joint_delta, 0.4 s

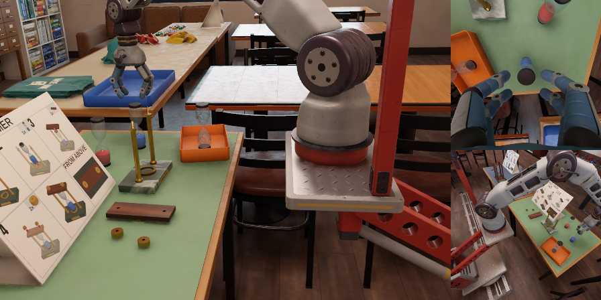R joints 33 49 74 0 57 -29, 829 -371 968, 0 0 -100, 100 -6 0, 50, tips 19 -33 147, 18 33 147, -18 33 146, -18 -33 146. Torso joints 460. Base. Camera 369 938 1337, 12 -91 -39, -99 -12 -3

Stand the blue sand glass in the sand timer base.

R501538508500455499492t500505500i500495500m500495500r500505500 B500500500
